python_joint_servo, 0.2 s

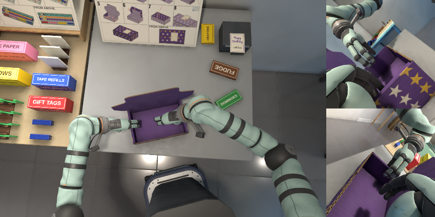R joints 40 27 -41 91 85 -79 -9, 456 -32 866, 0 0 -100, 20 98 0, 70, tips 13 -2 104, 18 80 105, 3 81 105. L joints 36 27 -25 67 118 -88 -57, 480 116 831, -2 -33 -94, 4 94 -33, 21, tips 13 -25 103, 18 -64 105, 4 -53 104. Torso joints 304. Base. Camera 349 17 1745, 18 -4 -98, -24 -97 0
right.servo_j([0.706, 0.463, -0.712, 1.580, 1.490, -1.386, -0.166])
right.gripper.move(0.070)
right.move_thumb(0.013, -0.002, 0.104)
right.move_index(0.018, 0.080, 0.105)
right.move_middle(0.003, 0.081, 0.105)
left.servo_j([0.620, 0.471, -0.445, 1.161, 2.066, -1.532, -0.997])
left.gripper.move(0.021)
left.move_thumb(0.013, -0.025, 0.103)
left.move_index(0.018, -0.064, 0.105)
left.move_middle(0.004, -0.053, 0.104)
torso.move(0.304)
base.move(0.000, 0.000, 0.000)

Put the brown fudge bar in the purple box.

right.servo_j([0.648, 0.556, -0.670, 1.742, 1.393, -1.390, 0.092])
right.gripper.move(0.071)
right.move_index(0.017, 0.081, 0.105)
right.move_middle(0.004, 0.081, 0.105)
left.servo_j([0.641, 0.560, -0.500, 1.360, 1.982, -1.516, -0.783])
left.gripper.move(0.029)
left.move_thumb(0.013, -0.020, 0.104)
left.move_index(0.018, -0.063, 0.105)
left.move_middle(0.004, -0.059, 0.105)
